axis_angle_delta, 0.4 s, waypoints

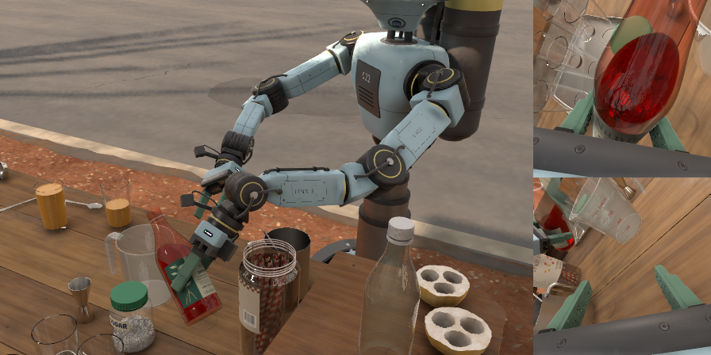R 598 175 105, 52 71 -47, 47 -70 -54, 84. L 711 489 135, 64 25 -73, -40 -70 -59, 62. Camera 813 1309 758, -27 -86 -44, -95 30 1

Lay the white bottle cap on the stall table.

right position: 0.0 0.0 0.0
left position: -0.1 -0.4 1.1; rotation: 0.92 0.38 0.00 11.7; gripper: 5.3
